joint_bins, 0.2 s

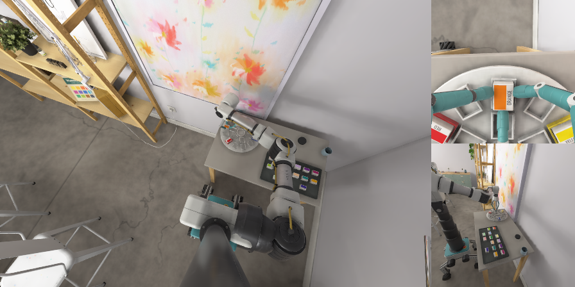R joints 67 3 -86 74 66 -86 106, 585 110 34, 0 -1 -100, 82 -57 0, 26, tips 0 -20 199, 17 10 199, -16 9 199. Torso joints 429. Base. Camera 37 14 1128, 34 11 -93, 31 -95 0

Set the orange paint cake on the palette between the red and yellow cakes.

128 128 128 128 128 128 128 18 127 123 129 135 133 130 123 130 129 128 128 128 128
